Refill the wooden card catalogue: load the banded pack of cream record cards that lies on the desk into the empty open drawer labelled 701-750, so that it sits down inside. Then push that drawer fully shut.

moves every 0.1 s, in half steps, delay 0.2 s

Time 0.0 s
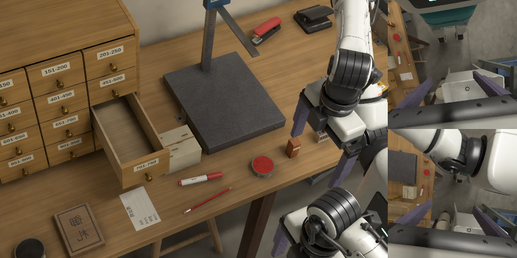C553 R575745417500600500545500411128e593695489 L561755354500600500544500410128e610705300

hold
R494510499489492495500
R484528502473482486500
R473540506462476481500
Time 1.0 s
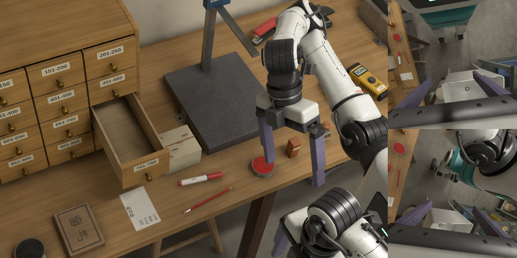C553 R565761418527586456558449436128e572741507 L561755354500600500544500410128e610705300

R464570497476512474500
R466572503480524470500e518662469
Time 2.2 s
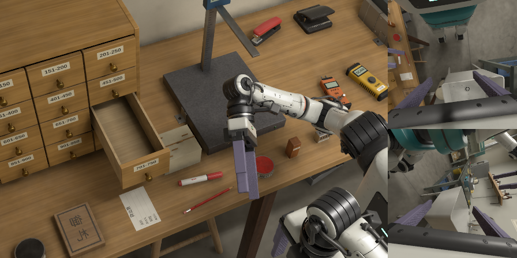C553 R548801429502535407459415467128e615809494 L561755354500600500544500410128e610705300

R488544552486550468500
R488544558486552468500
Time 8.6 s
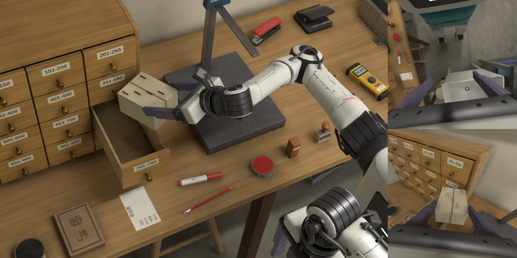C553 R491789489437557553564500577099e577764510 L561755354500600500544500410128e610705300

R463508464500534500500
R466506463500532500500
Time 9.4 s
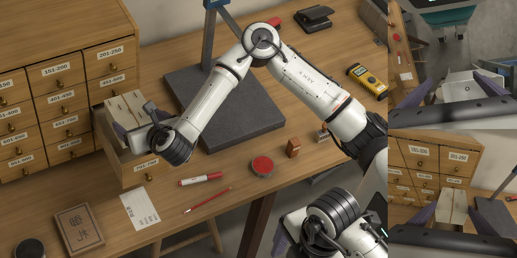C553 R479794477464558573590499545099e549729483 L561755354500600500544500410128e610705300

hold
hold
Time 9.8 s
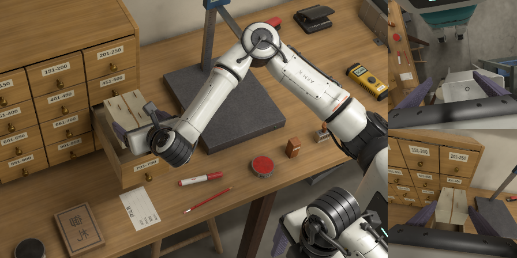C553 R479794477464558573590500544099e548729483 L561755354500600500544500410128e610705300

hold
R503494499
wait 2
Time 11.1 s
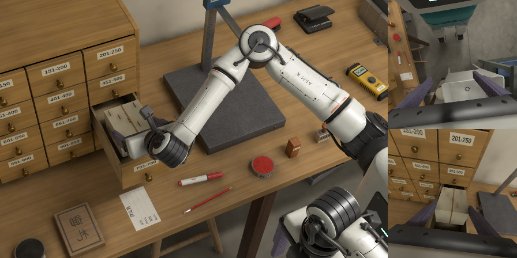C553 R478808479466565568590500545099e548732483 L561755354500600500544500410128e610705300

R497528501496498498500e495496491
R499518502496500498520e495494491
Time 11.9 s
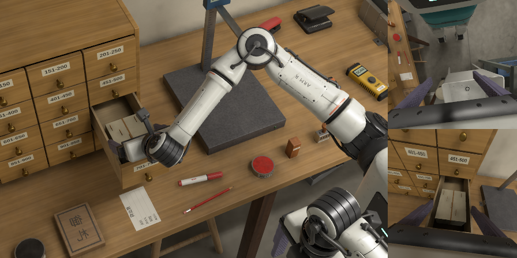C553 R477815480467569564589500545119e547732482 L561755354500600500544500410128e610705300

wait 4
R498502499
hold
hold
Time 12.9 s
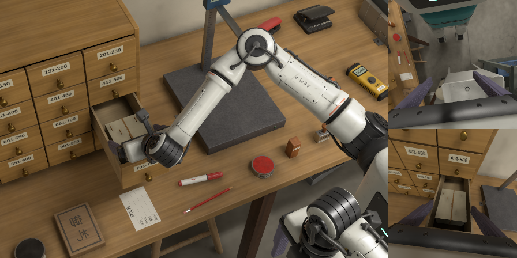C553 R477815480467569564589500545119e547732482 L561755354500600500544500410128e610705300

R532474427504492502460
R539488415504486502460
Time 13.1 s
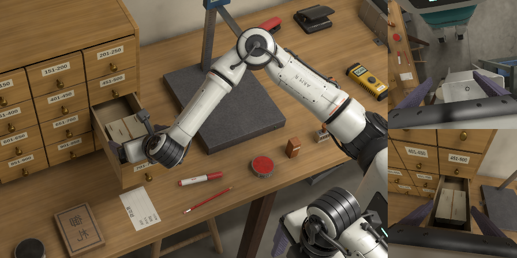C553 R479813476467569564589500546119e547730481 L561755354500600500544500410128e610705300

R540502413504482502460e484490467
R535516424504480502460
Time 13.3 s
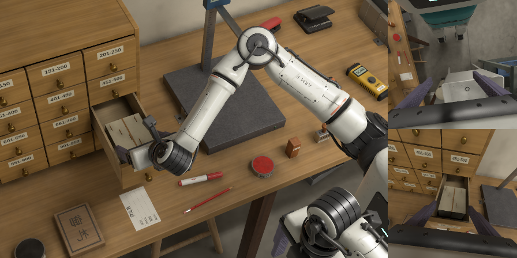C553 R483811467463568564587500550080e545727477 L561755354500600500544500410128e610705300

R524536449504480502460
R512552477504482502460
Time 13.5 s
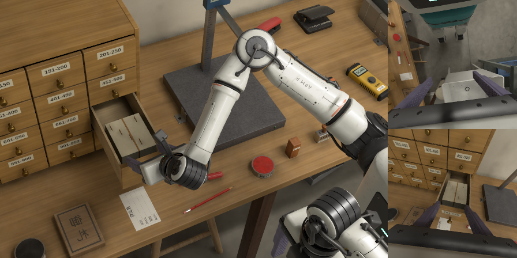C553 R487812458458567562583500556079e543727473 L561755354500600500544500410128e610705300

R501554507502486501460
R488544532502490501478
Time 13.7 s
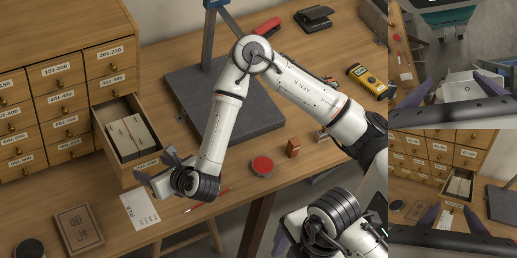C553 R490816453453565560579500562050e541729470 L561755354500600500544500410128e610705300

R478524550
R470508563
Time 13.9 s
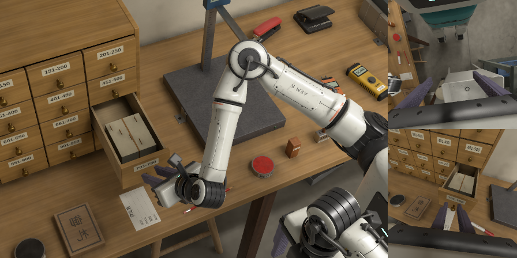C553 R489822455450564558576500566017e541731472 L561755354500600500545500410128e610705300

R459500580
R451500599
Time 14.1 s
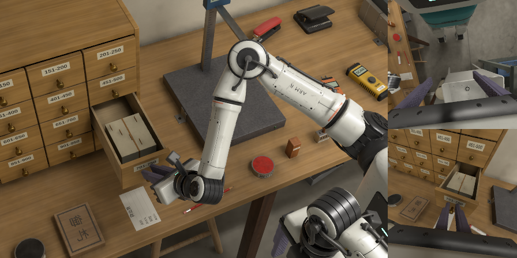C553 R487824460449565557575500567017e543732476 L561755354500600500544500410128e610705300

R448500604
R449500602
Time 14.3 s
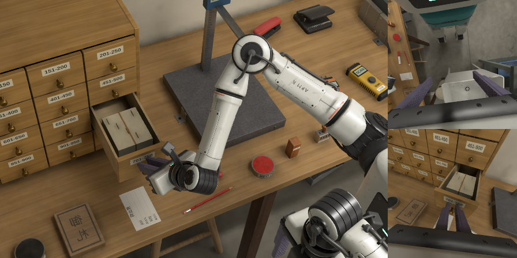C553 R483824469449565557575500567017e547733483 L561755354500600500545500410128e610705300

R450500600
R451500597
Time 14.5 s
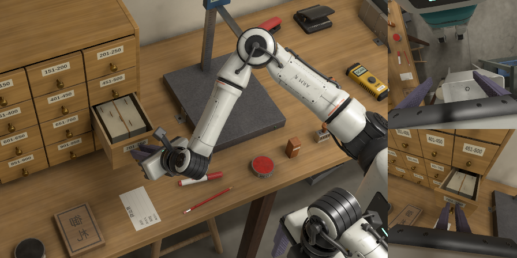C553 R478824479449565557575500567017e550735488 L561755354500600500544500410128e610705300

R457500588
R462500577
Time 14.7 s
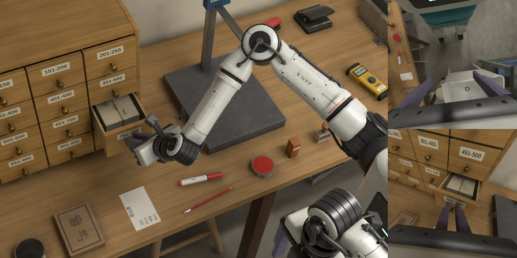C553 R473824489449565557575500567017e553737492 L561755354500600500544500410128e610705300

R468498569
R472498560
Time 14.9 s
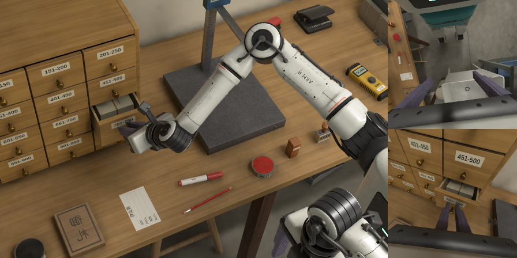C553 R468824497449565557575500567017e554738494 L561755354500600500544500410128e610705300

R477498549
R481498538
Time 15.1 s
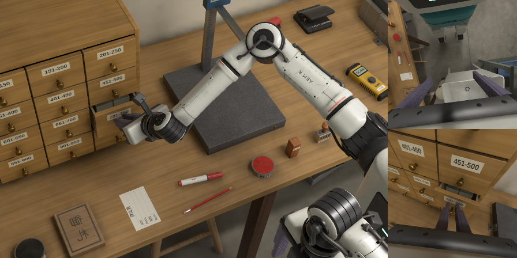C553 R465824503449565557575500567017e555739494 L561755354500600500544500410128e610705300

R489498526
hold
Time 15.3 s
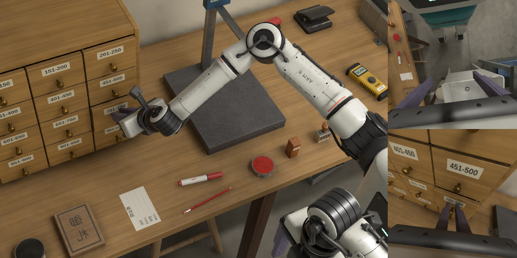C553 R464824506449565557575500567017e555740495 L561755354500600500544500410128e610705300

hold
R507492488502500501527
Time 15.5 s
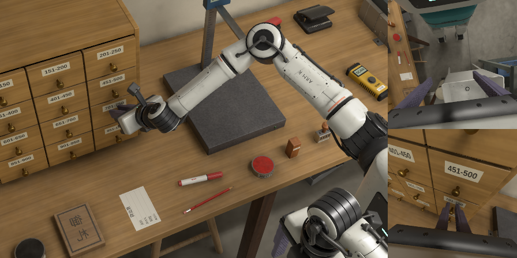C553 R463824508449565557575500567017e555740495 L561755354500600500544500410128e610705300

R520484463502500501540
R531480439500500500540
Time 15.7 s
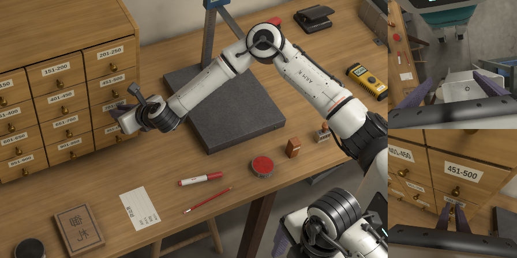C553 R463824508449565557575500567017e556739495 L561755354500600500544500410128e610705300

R534478427500500500540
R533480429500500500540
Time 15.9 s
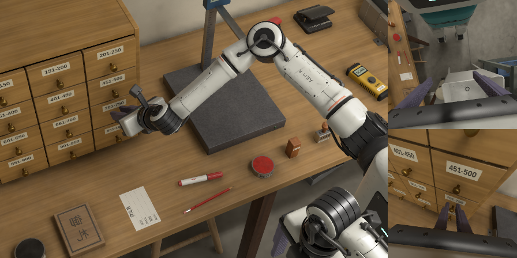C553 R466822502449564557575500567042e556738495 L561755354500600500544500410128e610705300

R532482437500500500540e495488491
R527484448500500500536e492490488
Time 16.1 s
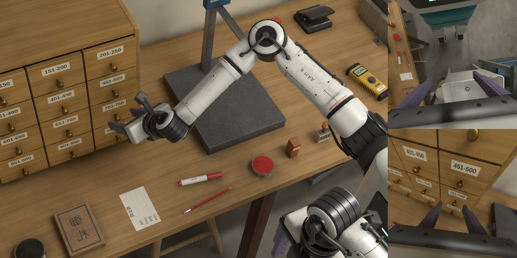C553 R470819494449564557574500567081e555736494 L561755354500600500544500410128e610705300

R521488457e492488488
R513494475e493494491
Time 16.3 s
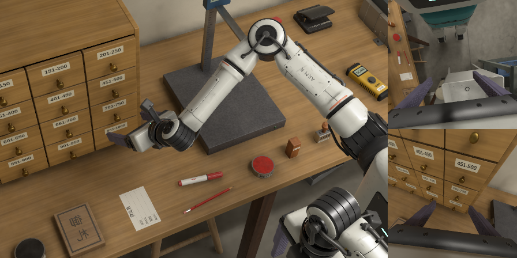C553 R473818488449564557574500567121e555735493 L561755354500600500544500410128e610706300

Re497498497
R500500500
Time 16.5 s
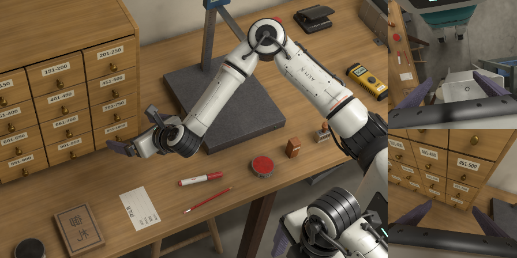C553 R475816484449564557574500567128e554734492 L561755354500600500544500410128e610705300

hold
hold
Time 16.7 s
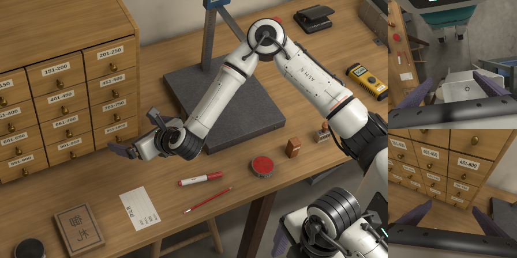C553 R476816483449564557574500567128e554734492 L561755354500600500544500410128e610705300

hold
hold
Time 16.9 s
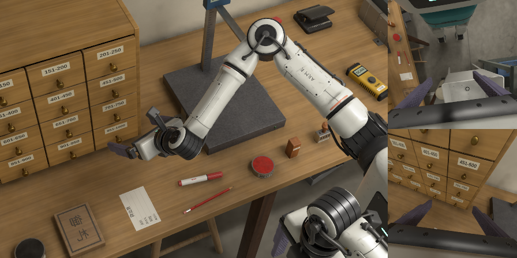C553 R475816483449564557574500567128e554734492 L561755354500600500544500410128e610705300

hold
hold
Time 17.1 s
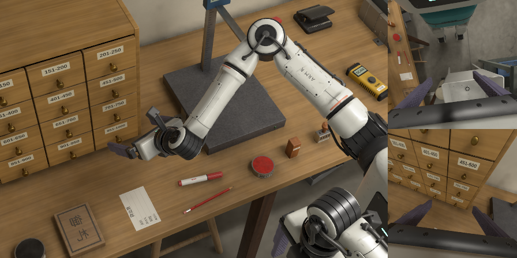C553 R475816483449564557574500567128e554734492 L561755354500600500544500410128e610705300

hold
hold
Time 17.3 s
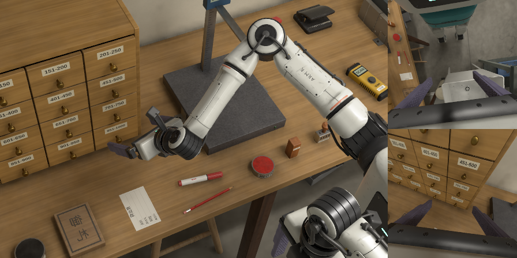C553 R475816483449564557574500567128e554734492 L561755354500600500544500410128e610705300

done
